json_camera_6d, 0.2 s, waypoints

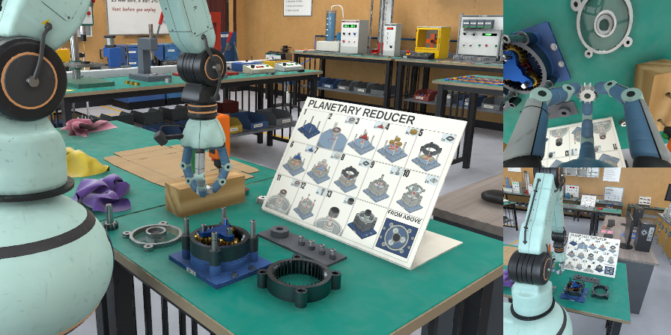R -99 42 1106, 0 96 28, 8 -28 96, 25, tips 0 -20 146, 18 11 146, -18 11 146. Base. Camera 452, 0 -96 -27
{"arm": {"position": [-0.099, 0.042, 1.106], "rotation": [-0.997, -0.026, 0.077, 0.082, -0.277, 0.957], "gripper": 0.025, "thumb": [0.000, -0.020, 0.146], "index": [0.018, 0.011, 0.146], "middle": [-0.018, 0.011, 0.146]}, "base": [0.000, 0.000, 0.000]}

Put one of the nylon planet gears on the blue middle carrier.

{"arm": {"position": [-0.074, 0.035, 1.051], "rotation": [-0.986, -0.052, 0.156, 0.164, -0.263, 0.951], "gripper": 0.010, "thumb": [0.000, 0.000, 0.136], "index": [-0.006, -0.004, 0.131], "middle": [0.006, -0.004, 0.131]}, "base": [0.000, 0.000, 0.000]}
